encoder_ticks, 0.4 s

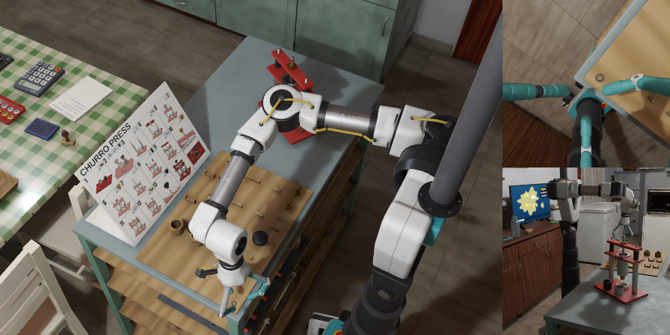R joints 91 -7 -111 84 -81 67 -9, 335 225 50, -10 4 -99, 13 -99 -6, 48, tips 0 -30 171, 26 15 172, -26 15 173. Torso joints 457. Base. Camera -22 767 1461, 31 -54 -78, -87 -50 0
3082,1963,785,3004,1126,2806,1942,48,0,-30,171,26,15,172,-26,15,173,457,0,0,2048

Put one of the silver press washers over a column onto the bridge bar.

3080,1938,743,2983,1071,2794,1968,25,0,-19,168,15,9,168,-16,9,168,457,0,0,2048
